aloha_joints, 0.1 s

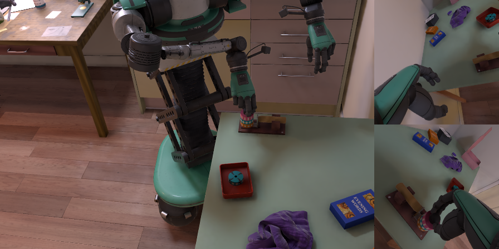R joints 104 12 -108 114 56 -91 123, 415 46 83, 1 1 -100, 96 -28 0, 16, tips 5 32 122, 24 60 124, 7 65 125, -10 41 57, -21 40 52. L joints 57 97 -47 133 77 -55 30, 426 301 179, 0 1 -100, -97 23 0, 54, tips 15 -12 124, 24 -81 126, 7 -81 125, -10 -40 66, -22 -39 60. Torso joints 236. Base. Camera 1335 -498 993, -70 24 -67, 41 91 -10
[0.997, 1.700, -0.822, 2.325, 1.349, -0.968, 0.518, 0.56, 0.015, -0.012, 0.124, 0.024, -0.081, 0.126, 0.007, -0.081, 0.125, -0.010, -0.040, 0.066, -0.022, -0.039, 0.060, 1.818, 0.210, -1.884, 1.987, 0.983, -1.586, 2.139, 0.17, 0.005, 0.032, 0.122, 0.024, 0.060, 0.124, 0.007, 0.065, 0.125, -0.010, 0.041, 0.057, -0.021, 0.040, 0.052, 0.236, 0.000, 0.000, 0.000]

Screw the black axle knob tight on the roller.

[0.996, 1.701, -0.823, 2.322, 1.351, -0.966, 0.515, 0.56, 0.015, -0.012, 0.124, 0.024, -0.081, 0.126, 0.006, -0.081, 0.125, -0.010, -0.040, 0.066, -0.021, -0.039, 0.060, 1.832, 0.260, -1.900, 2.035, 0.930, -1.494, 2.020, 0.02, 0.024, 0.058, 0.113, 0.021, 0.051, 0.120, 0.006, 0.050, 0.119, -0.010, 0.042, 0.056, -0.022, 0.041, 0.051, 0.236, 0.000, 0.000, 0.000]
